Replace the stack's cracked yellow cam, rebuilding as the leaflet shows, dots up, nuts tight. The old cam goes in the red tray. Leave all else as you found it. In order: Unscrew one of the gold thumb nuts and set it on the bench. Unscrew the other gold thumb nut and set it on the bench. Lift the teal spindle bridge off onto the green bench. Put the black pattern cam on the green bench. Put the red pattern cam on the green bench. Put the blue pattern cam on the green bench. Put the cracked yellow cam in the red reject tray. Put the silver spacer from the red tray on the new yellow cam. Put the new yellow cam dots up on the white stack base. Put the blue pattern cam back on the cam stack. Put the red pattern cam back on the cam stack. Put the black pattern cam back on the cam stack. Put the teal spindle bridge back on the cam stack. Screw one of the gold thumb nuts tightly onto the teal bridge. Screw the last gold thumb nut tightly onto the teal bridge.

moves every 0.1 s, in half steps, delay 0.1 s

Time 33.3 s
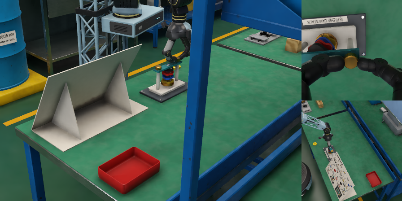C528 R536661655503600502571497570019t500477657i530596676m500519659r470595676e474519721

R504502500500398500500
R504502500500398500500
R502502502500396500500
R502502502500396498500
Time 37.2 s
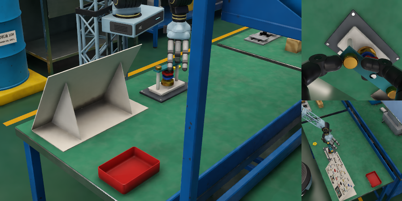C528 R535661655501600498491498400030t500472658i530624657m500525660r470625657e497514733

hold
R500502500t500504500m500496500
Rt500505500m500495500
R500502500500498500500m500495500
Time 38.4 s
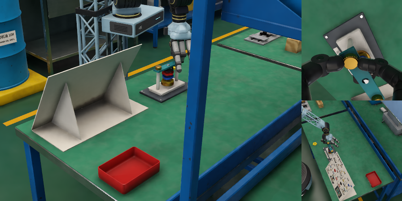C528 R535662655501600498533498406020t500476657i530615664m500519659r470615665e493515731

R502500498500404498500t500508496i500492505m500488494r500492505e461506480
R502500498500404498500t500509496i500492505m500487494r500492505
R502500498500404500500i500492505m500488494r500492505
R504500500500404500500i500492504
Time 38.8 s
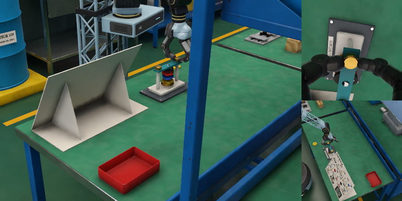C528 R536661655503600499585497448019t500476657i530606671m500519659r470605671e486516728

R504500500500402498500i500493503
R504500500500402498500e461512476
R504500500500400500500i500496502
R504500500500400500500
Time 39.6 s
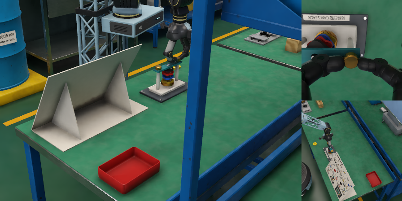C528 R536661655502600503564496577019t500477657i530594676m500519659r470600675e472520719

R502500502498398500500
R500500502500396500500
R500500502500396500500
R500502502500396500500
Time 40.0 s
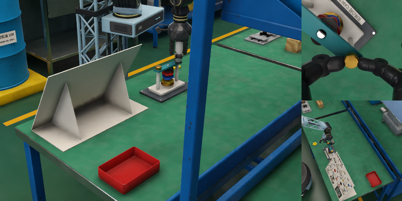C528 R536661656501600503496497600019t500477657i530594676m500519659r470600675e464524714

R500500502500402498500
R500500502500436500500
R500500500500474500500
hold
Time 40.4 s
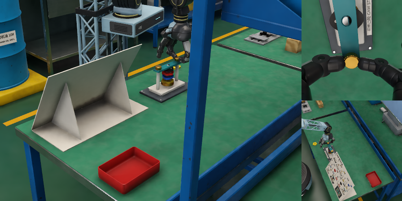C528 R536661656499600503437497578019t500477657i530594676m500519659r470600675e457529709

Rt500506497m500488495
Rt500505498m500490496
Rt500502499m500496499
R500500500500502500500t500499500m500499500
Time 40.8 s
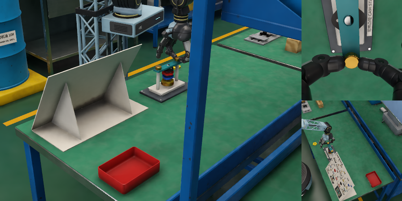C528 R536661656499600503435497576019t500477657i530594676m500519659r470600675e457529709

Rm500500499
R500500500500510500500t500499500m500500499
R502500500500544500500t500499500m500501500
R502498500500582500500t500497500m500503500e529480519
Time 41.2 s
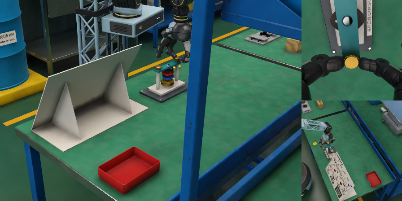C528 R536661656499600503440497580022t500476657i530594676m500521659r470600675e457529709

R504498500500602500500t500496500m500504500
R500498498500606500500
R500500498502606500500t500498500i500513494r500510494
R500500498502604502500i500517491r500517489
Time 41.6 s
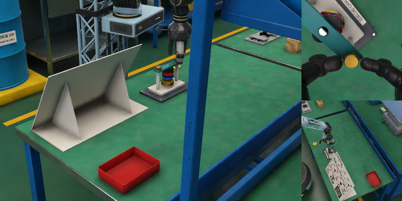C528 R536661656501600503507497600029t500472657i530595676m500525660r470600675e464524714

R500500496500602502500i500517490r500518488
R500498498500600502500t500500501i500514490r500515489
R500498498500600500500i500513490r500509492
R498500498500600500500i500511491r500506495
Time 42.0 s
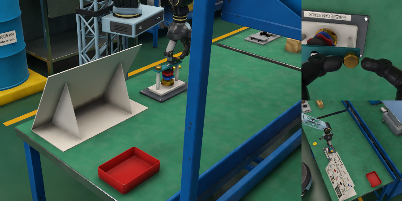C528 R537661655502600502572497569030t500472658i530615665m500525660r470620661e473520719

R498500498500600500500r500505496e529488521
R498498500500600500500i500504497
R498500500500600500500r500503497
R500500498500598500500
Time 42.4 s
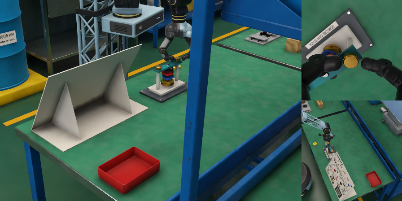C528 R536661655504600501600496504030t500472658i530625657m500525660r470624657e479517724

R500500500500596502500
R496500500502596502500
R498500502500596500500
R498498500500594500500
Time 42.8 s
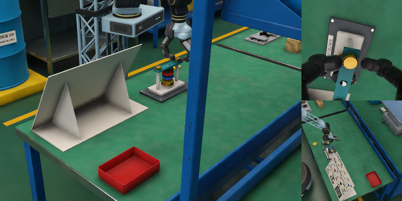C528 R536661655503600499579498439030t500472658i530625657m500525660r470625657e487515728

R498498502500594500500
R498500502500592500500e525498513
R498502504500592502500
R498500504500586502500
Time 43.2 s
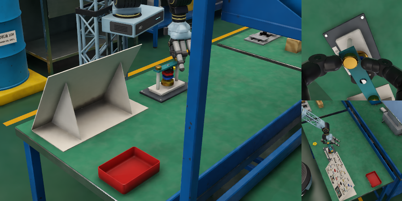C528 R535661655502600498524497403030t500472658i530625657m500525660r470625657e493514731

R502500502500556500500
R500500500500522500500
hold
hold
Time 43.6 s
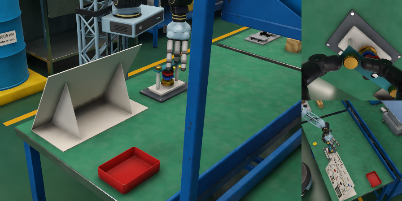C528 R535661655500600498490498401030t500472658i530625657m500525660r470625657e497514733

R502498502t500502500m500499501
R502498502500498500500t500505500m500496501
hold
R500500500500498500500t500504500m500495500
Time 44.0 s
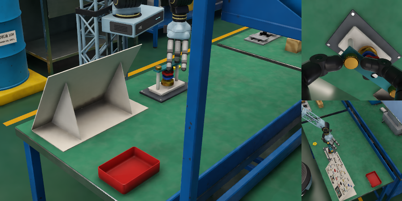C528 R535661655500600498491498400026t500474658i530625657m500523660r470625657e497514733

R500500500500498500500t500499499m500499499
R500500498500492500500t500502498i500498501m500494497r500497503
R500500498500460500500t500505496i500495505m500490494r500493506
R500500498500428500500t500508496i500493506m500487493r500493506
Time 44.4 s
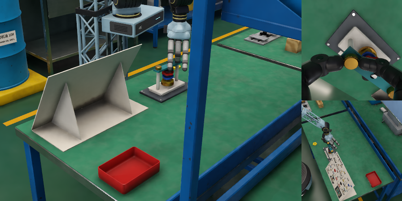C528 R535661655500600498496498400022t500475657i530623659m500520660r470624658e497514733

R500500498500410500500i500492506m500489495r500492506
R502498498500406498500t500509497i500492506m500488495r500492506
R502498498500406498500i500492506r500492506
R502498498500406500500i500492505r500492505e463506482
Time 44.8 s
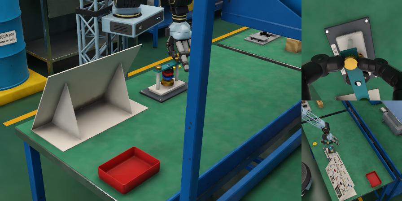C528 R536661655502600498556497417019t500476657i530614666m500519659r470614666e492515731

R502500498500404500500i500492505r500492505
R502500496500402498500i500492505r500492505
R504500498500402498500i500492505r500492505
R504500498500404500500i500493504r500493504
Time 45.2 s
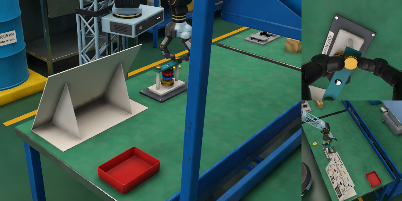C528 R536661655503600500596497472019t500476657i530605672m500519659r470604672e485516727

R504500498500402500500
R504500498500400498500
R504500498500398498500i500498501r500498501e459514474
R504500500500400498500
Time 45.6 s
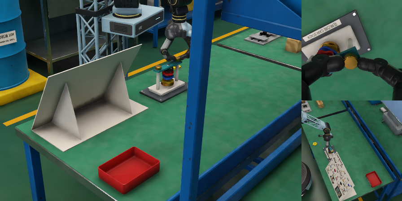C528 R536661655503600502591497541019t500477657i530599675m500519659r470599675e478518723

R506500500500400500500
R504500500500398500500
R504500502500398500500
R504500502500398498500e459522472
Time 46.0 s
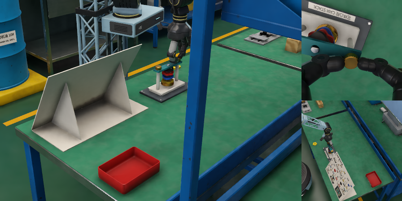C528 R536661656501600503541497591019t500477657i530598675m500519659r470598675e470521718

R504502502500396498500
R502502502500394498500
R502502502498394500500
R502500504498402500500
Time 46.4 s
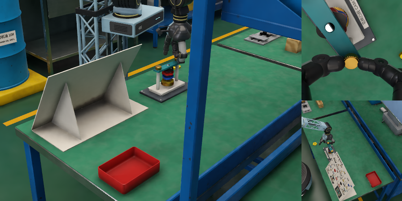C528 R536661656500600503468497595019t500477657i530598675m500519659r470598675e462525713

R504496502500436500500
R504492502
R504492502500496500500
hold
